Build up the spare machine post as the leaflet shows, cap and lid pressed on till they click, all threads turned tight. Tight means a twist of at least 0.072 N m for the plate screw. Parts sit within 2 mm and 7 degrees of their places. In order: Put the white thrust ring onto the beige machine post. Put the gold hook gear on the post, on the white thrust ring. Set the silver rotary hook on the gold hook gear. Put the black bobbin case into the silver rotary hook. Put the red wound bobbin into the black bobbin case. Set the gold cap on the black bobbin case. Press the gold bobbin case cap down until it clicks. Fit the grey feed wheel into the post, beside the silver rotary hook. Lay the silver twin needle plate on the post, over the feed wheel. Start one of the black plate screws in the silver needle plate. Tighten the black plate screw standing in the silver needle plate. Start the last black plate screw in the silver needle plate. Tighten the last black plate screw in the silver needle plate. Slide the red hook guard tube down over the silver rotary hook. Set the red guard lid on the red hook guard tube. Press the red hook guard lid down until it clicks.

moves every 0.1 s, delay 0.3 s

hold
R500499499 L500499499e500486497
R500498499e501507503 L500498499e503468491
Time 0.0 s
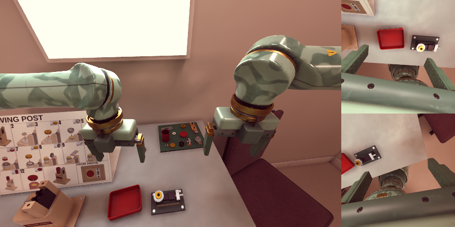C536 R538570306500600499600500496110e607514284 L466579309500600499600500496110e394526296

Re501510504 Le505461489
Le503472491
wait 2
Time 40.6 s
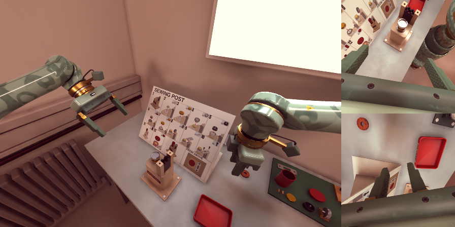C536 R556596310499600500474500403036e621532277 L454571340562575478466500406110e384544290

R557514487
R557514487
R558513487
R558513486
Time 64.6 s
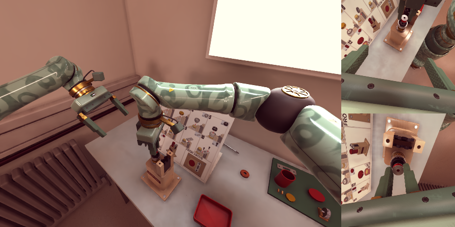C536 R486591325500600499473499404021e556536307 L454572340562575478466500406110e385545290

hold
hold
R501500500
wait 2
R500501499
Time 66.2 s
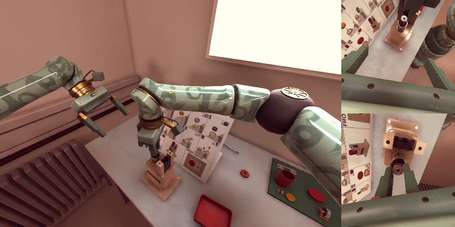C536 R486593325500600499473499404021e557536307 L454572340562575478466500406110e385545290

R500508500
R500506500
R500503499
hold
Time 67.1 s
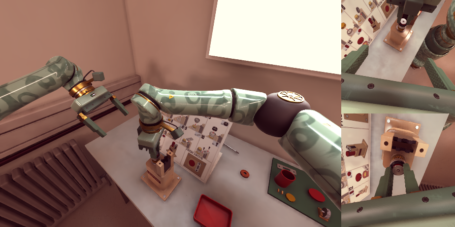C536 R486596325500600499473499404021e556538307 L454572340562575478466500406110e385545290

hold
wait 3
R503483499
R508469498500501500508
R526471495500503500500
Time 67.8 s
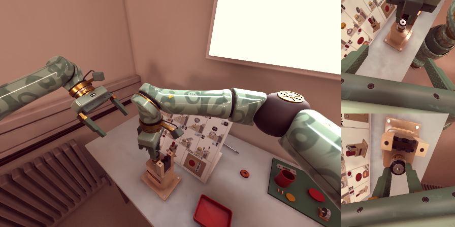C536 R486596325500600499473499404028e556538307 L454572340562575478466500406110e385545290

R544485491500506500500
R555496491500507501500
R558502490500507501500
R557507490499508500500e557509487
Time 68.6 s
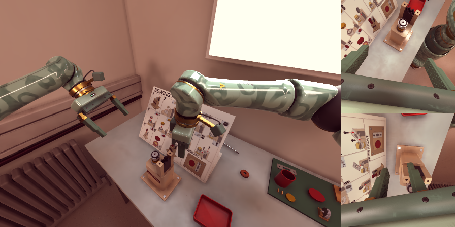C536 R516587320498600500460499408036e590535301 L454571340562575478466500406110e385545290

R556515489500508499500
R556515490499507499500
R556515490499507500500
R556515490500508500500
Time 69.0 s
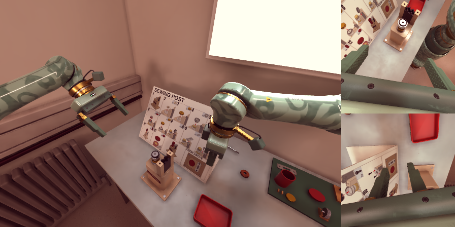C536 R539593316498600500450499413036e611539289 L454572340562575478466500406110e385545290

R555514489500508499500
R555514489500507499500
R555514490500507499500
R556514490500508500500
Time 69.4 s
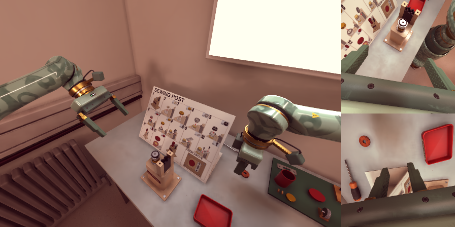C536 R562600312498600500441499420036e626542271 L454572340562575478466500406110e385545290

R556514490500508500500
R555515490500507499500
R554515490500507499500
R548520491500507499500
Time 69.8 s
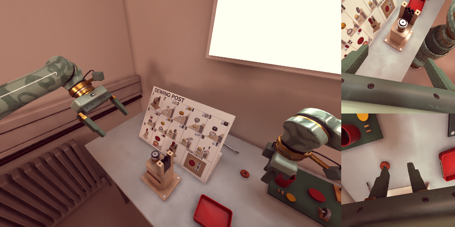C536 R585606308497600501432499426036e635544251 L454572340562575478466500406110e385545290

R539526493500506500500
R524531495
R512530497
R503519499
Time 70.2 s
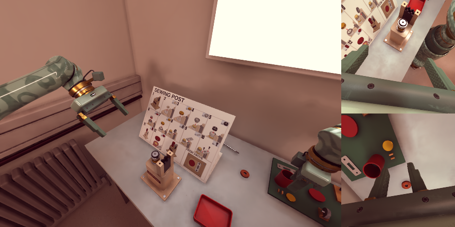C536 R606613305498600501425499434036e638545239 L454572340562575478466500406110e385545290

hold
hold
hold
hold
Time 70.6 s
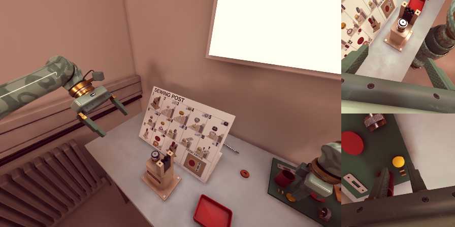C536 R610624304497600501424498435036e637546239 L454572340562575478466500406110e385545290

hold
R499499500
hold
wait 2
R500511499500500499500
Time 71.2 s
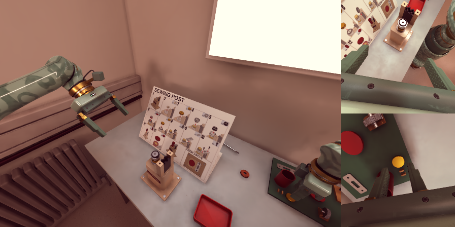C536 R610623304498600501424499435036e638546239 L454572340562575478466500406110e385545290

R500521498
R500523498499500499500
R500517499
R500509499
hold
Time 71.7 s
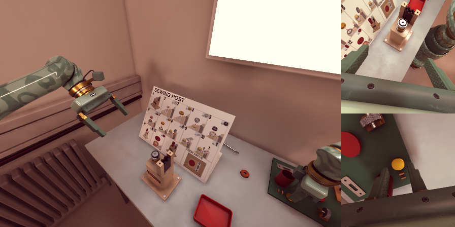C536 R610629304498600501424499435036e637547241 L454572340562575478466500406110e385545290

hold
R500499499500500500464
hold
hold
hold
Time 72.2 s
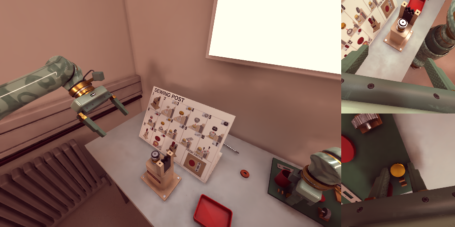C536 R610632304499600500424499435036e637548242 L454572340562575478466500406110e385545290

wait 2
R499484500
R498467500
R491455501
R482453503
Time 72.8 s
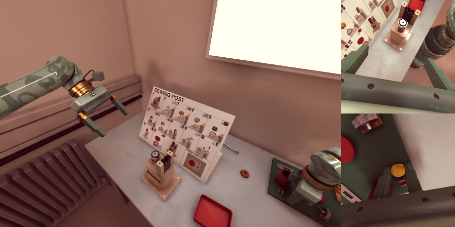C536 R610632303499600500424499435027e637547241 L454572340562575478466500406110e385545290

R469459506
R458469508500498500500
R449478509e493495534
R446483509500498500500
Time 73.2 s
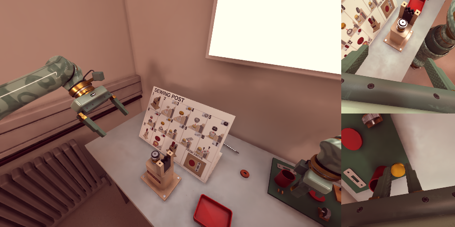C536 R605614304499600501424500435027e637545241 L454572340562575478466500406110e385545290

R446485509500498500500
R446486509500497501500
R446485509
R446485509500498501500
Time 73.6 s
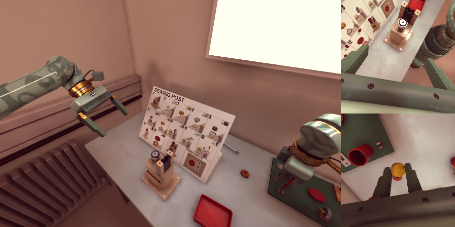C536 R585605308500600500426500433027e633543257 L454571340562575478466500406110e385545290

R446485510500498501500
R446486510500498500500
R446486509500498500500
R447486508500497501500
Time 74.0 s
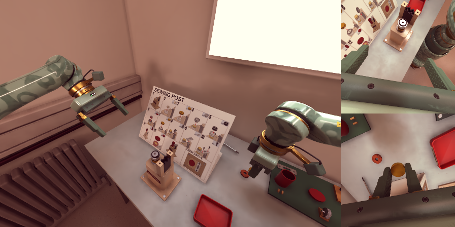C536 R562599312500600500428500430027e623541275 L454571340562575478466500406110e385545290

R447485508
R447485509500498501500
R446485509500498500500
R446486509500498500500
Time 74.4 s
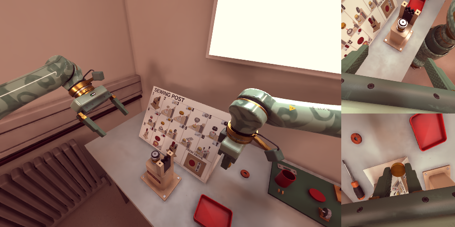C536 R540593315500600499431499428027e607539292 L454571340562575478466500406110e385545290

R446487509501498501500
R446489509501497501500
R446493509
R447497509500498500500
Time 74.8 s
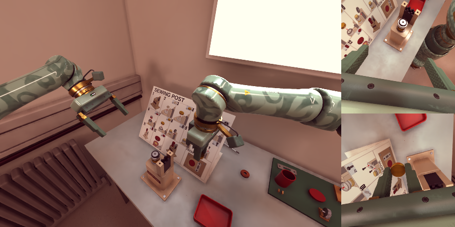C536 R518587319500600499433499426027e586535302 L454571340562575478466500406110e385545290

R451501509501498500500
R459506507501498501500
R474515505
R487521503
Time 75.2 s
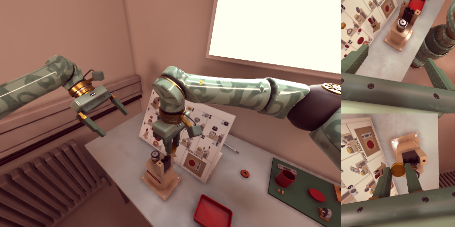C536 R496585323500600498435499424027e564533307 L454571340562575478466500406110e385545290

R496516501
hold
R501500500
hold
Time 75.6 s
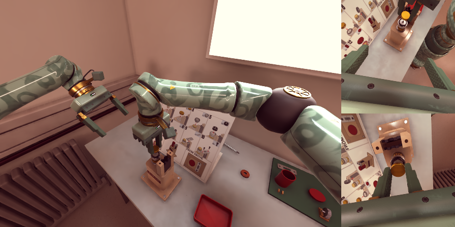C536 R485591325500600499436499423027e556537307 L454571340562575478466500406110e385545290

R501500500
R501501500
R500503500
R500503500
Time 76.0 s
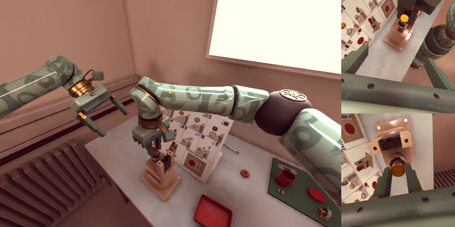C536 R485592325499600499436499423027e556537307 L454571340562575478466500406110e385545290

R500502499
hold
hold
hold
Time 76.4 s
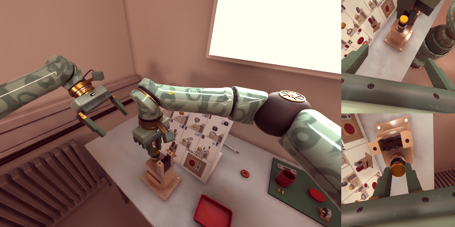C536 R485593325499600499436499423027e556538307 L454571340562575478466500406110e385545290

R500502500
R500504500
hold
R500502499
hold
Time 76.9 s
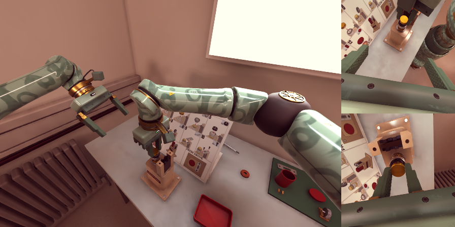C536 R485594325499600499436499423027e556539307 L454571340562575478466500406110e385545290

hold
hold
hold
R501500500500500500510
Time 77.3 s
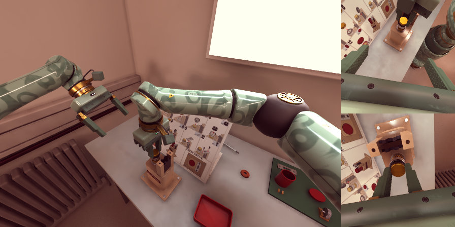C536 R485595325499600499436499423027e556539307 L454571340562575478466500406110e385545290

R501500500500500500507
hold
R500499499
hold
R500495499
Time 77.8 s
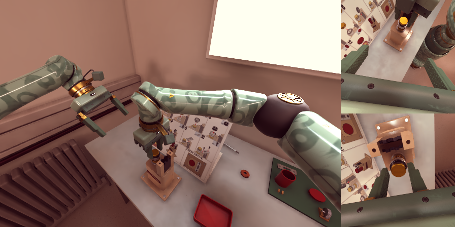C536 R486595325499600499436499423034e557539307 L454571340562575478466500406110e385545290

R500491499
R500492500
hold
hold
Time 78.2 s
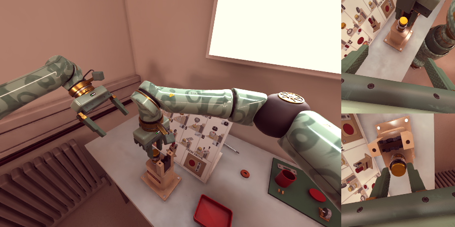C536 R486593325499600499436499423034e557538307 L454571340562575478466500406110e385545290

R500500499
hold
hold
hold
R500500499
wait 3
R500499499500500500466
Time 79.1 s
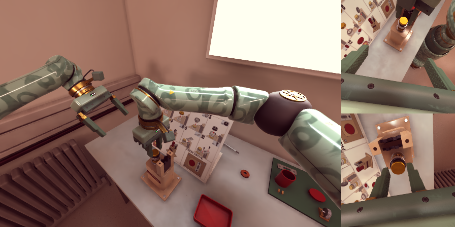C536 R485592325499600499436499423034e556538307 L454571340562575478466500406110e385545290

hold
hold
hold
R500501500
R500502499
